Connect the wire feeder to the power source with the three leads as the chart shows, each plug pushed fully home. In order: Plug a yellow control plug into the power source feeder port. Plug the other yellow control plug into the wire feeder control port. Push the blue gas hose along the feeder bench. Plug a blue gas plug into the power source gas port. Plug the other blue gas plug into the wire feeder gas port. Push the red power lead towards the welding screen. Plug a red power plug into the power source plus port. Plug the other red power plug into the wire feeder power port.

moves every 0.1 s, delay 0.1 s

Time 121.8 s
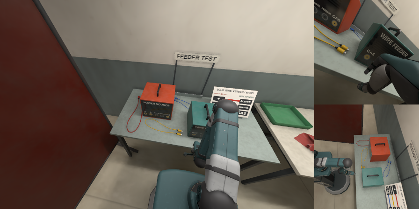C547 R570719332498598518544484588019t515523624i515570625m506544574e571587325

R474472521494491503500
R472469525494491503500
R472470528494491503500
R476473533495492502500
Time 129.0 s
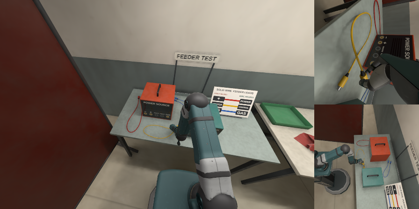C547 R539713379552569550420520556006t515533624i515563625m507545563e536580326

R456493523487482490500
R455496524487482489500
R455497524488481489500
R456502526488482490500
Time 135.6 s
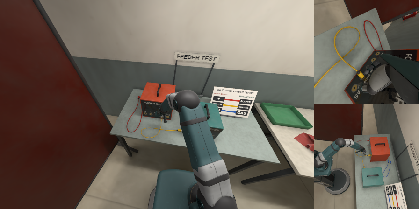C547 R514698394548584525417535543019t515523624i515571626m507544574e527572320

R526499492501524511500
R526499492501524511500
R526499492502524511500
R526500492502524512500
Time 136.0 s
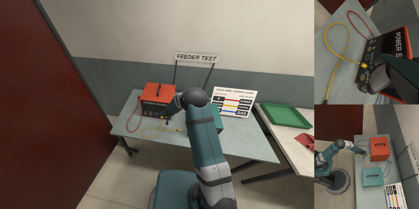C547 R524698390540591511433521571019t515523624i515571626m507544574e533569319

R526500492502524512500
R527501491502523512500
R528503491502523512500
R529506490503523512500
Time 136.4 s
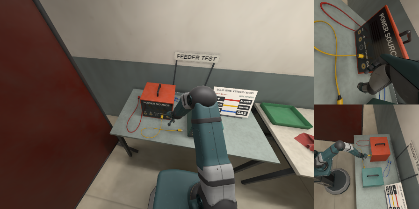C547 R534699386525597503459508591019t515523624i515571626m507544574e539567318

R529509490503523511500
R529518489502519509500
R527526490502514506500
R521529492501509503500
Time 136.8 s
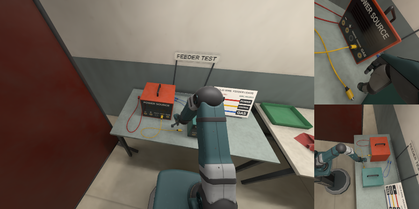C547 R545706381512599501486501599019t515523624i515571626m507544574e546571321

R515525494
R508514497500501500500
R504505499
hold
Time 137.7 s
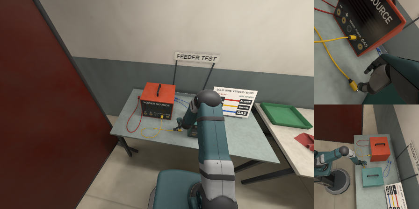C547 R550715380510600500493500600019t515523624i515571626m507544574e549579326

R508524502500510506500
R508525501500509505500
R506525501501507504500
R503521501501504502500
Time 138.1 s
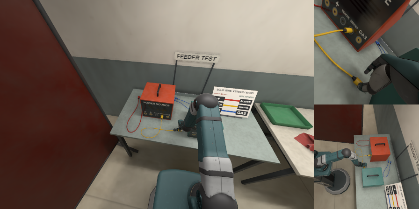C547 R552726380502600499506500600019t515523624i515571626m507544574e552589330

R501517500
R501513500
R500510499500500500500
R500505500
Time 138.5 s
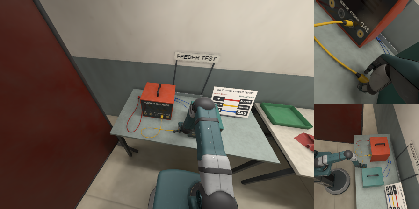C547 R553733381500600500509500600019t515523624i515571626m507544574e552595332

hold
hold
Rt500504500i500494500
hold
Ri500494500
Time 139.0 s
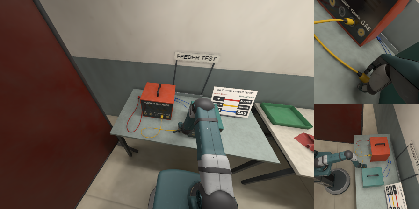C547 R553734380500600500509500600016t515525624i515568626m507544574e552595332

Rt500503500i500494500
Rt499503500i500494500
Ri501494500
Rt499500500i500497499
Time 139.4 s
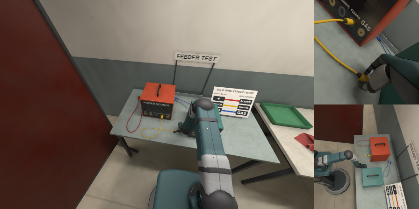C547 R553734381500600500509500600010t515528624i515562626m507544574e552595332

Rt501503499i501495498m500500498
R500500500500499499500m500500497
R500500500500495496500t501506499
R499500500500490493500m500500497
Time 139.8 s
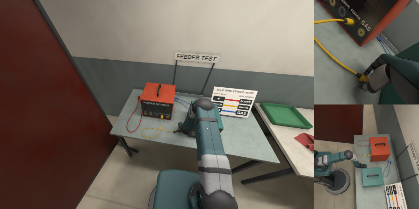C547 R553734380501600500507500600010t515527624i516560625m507544572e552595332

R498500500500485489500
R497500500501481487500
R497500499502480486500
R497500498503480485500t500504499i500495499m500500498
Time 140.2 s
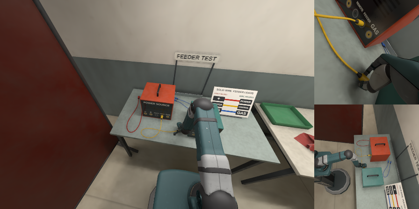C547 R552733381518598503484500599010t516528624i516561625m507544570e550595332

R497500498505481485500
R497501498506481485500
R498502497507482485500
R498502497509483484500
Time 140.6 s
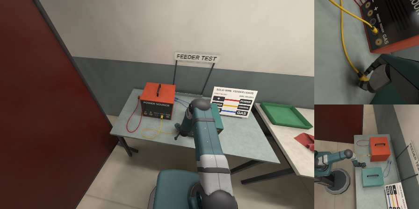C547 R552733380536592518457500590010t516528624i515561626m507544568e548597333

R499502497510484484500
R499502497511485484500
R498503497512487485500
R498503497511489487500
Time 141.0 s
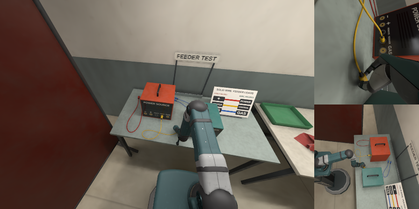C547 R552734380550577540437500578010t516528624i515561626m507544568e546604334

R499502498507494492500
R500501499
hold
hold
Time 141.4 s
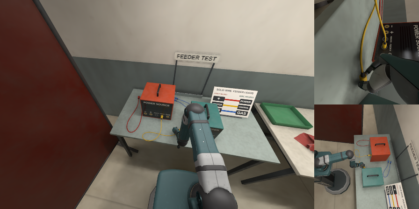C547 R552734380553568550431500572010t516528624i515561626m507544568e546607335

hold
hold
hold
hold
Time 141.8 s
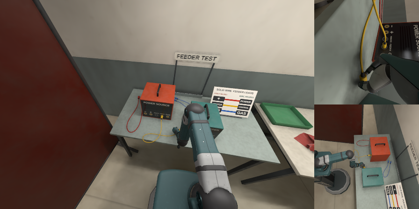C547 R552734380553568550431500573010t516528624i515561626m507544568e546607335

hold
hold
hold
hold
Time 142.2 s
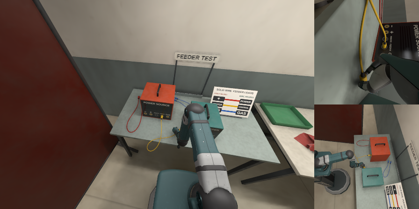C547 R552734380553568550431500573010t516528624i515561626m507544568e546607335

hold
hold
R500494499t501512497i502488497
R500488497t502523493i504478492
R501482496t503533487i506469485m500500498
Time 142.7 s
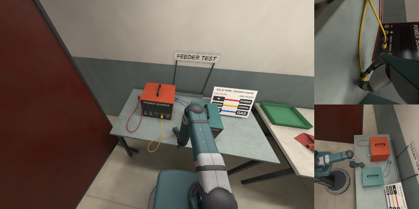C547 R552732379553568550431500573009t516528624i516560626m507544568e546604334

R501479493499499499500m500500497
R501477485496496495500t503532486i505468484
R501478475492493490500m500500497
R501483466489489486500m500501498
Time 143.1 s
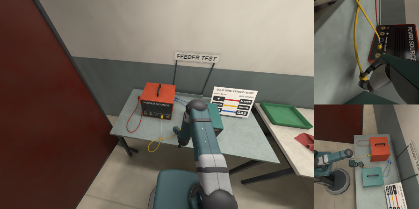C547 R552723374555568550429506570007t516530624i516560626m507544565e545593332

R503489461486486483500
R507493459485484482500
R513494461485484482500
R526496466485485481500
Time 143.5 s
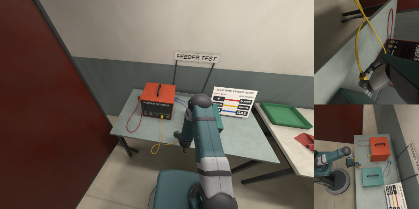C547 R553719358560563549421537549007t516530624i517560626m507545563e546583328

R538498470486485481500
R548499477488487482500
R555500483489490483500
R559501487489491485500
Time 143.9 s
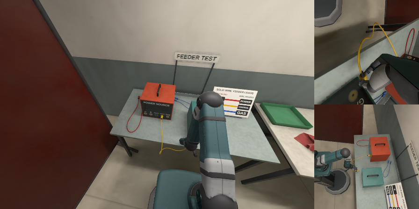C547 R569717347566556551427564524007t516531624i517560626m507545563e559579325

R558502489490492487500
R551504493492493490500
R541507496493495492500
R526510502496497496500
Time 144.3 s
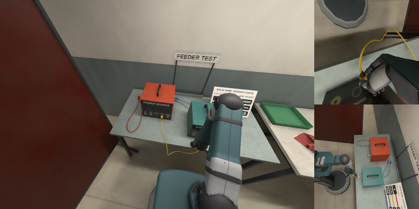C547 R590718343569551552438578507007t516531624i517560626m507545563e573580321

R513512507498498498500t504531487m500500499
R505509506
hold
hold
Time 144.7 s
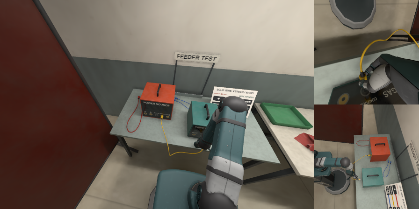C547 R595723345569550552440580502007t516530624i517560626m507545563e576583322

hold
hold
hold
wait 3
R501499504499500501500t505536483i507463479
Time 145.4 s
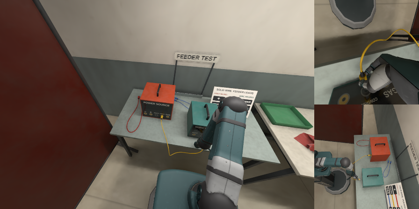C547 R595722345569550552440580503007t516530624i517560626m507545563e576583322

R502498509498501502500t505537482i507462478
R502498510498501502500
R502498508498500501500
R502499507
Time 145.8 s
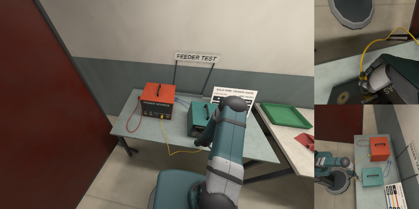C547 R596722348568553550438579501007t516531624i516560626m507545563e575582321

R501500507
R500500506
R500500505
R501499504
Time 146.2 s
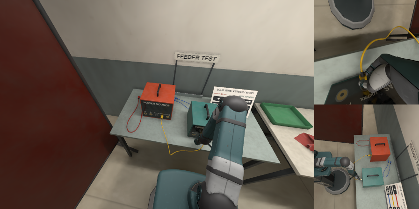C547 R597722351568554550438578501007t517531624i516560626m507545563e575582321

R501499505
hold
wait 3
R501499504
R501500505
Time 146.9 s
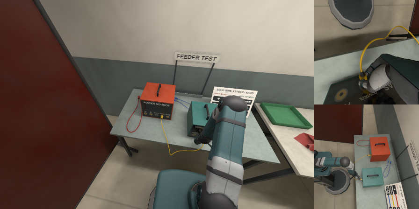C547 R597722351568554550438578500007t517531624i516560626m507545563e575582322

R502499507
R502498509501500500500
R503498511
R503498512501500500500
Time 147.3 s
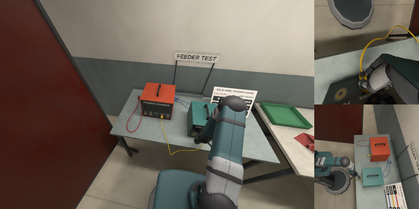C547 R597722353568554549437578500007t518531624i516560626m507545563e574582322

R503498512
hold
R503498508
hold
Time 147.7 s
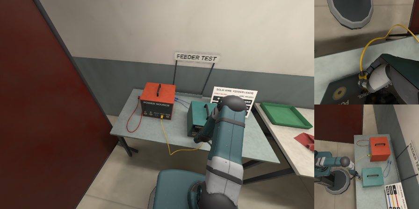C547 R597722354568555549437578500007t519531624i516561626m507545563e574582322

Rt501536483
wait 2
R503499504
R502500501
R502500498
R501499497
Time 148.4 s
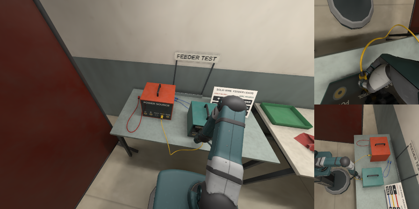C547 R597722354568554550437578501007t517531624i516560626m507545563e575582322

hold
R501499498500500500500
hold
hold
R501499499t501520494i504478492
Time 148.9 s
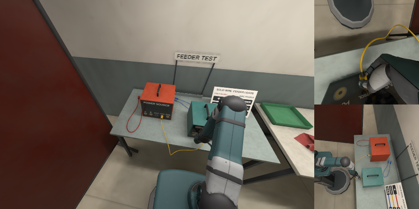C547 R597722353568554550438578501007t516531624i515560626m507545563e575582321

R501499500t501500500i500499500
Rt500498500i499502500
Rt500496499i499504499
Rt499491500i499510499m500500502
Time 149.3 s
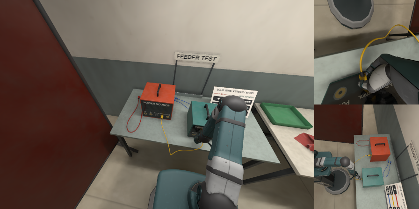C547 R597722353568554550438578501011t517528624i515564626m507545563e574582322

R500499499t499490500i500511499m500497504
R496496495t499495500i500508499m500499506
R491492491500499500500i500502500m499500506
R486487488500497500500t500501500m499500506
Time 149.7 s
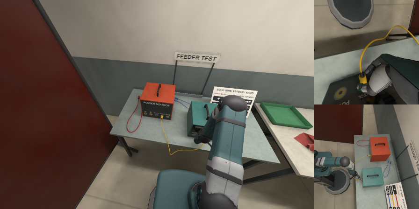C547 R595720351568554550437578500023t516521624i515573625m507544568e573580321

R483482486500497500500m500500506
R481473483500497500500i500499500m500500502
R481464482m500500502
R484454488500503503500
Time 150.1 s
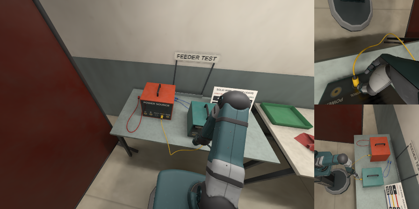C547 R587709345565554553437578498022t516521624i515573625m506544573e568569316

R488448496500509506500
R491444505500515509500
R493444512500519510500
R494444518499522511500
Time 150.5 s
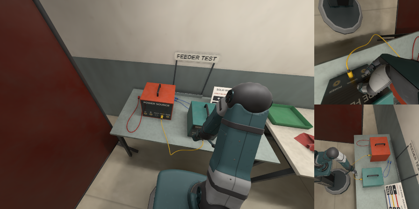C547 R583687345568561541430570511022t516521624i515572625m506543574e559549298

R495446524499524512500
R497452534499525512500
R499460544499525511500
R501470552499525511500
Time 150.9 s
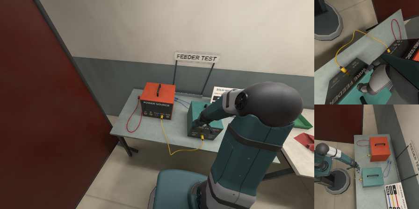C547 R581667358566573516427558536022t516521624i515572625m506543574e555542288

R502478555499524510500
R502482554499521508500
R502485549499519507500
R502489540500516506500
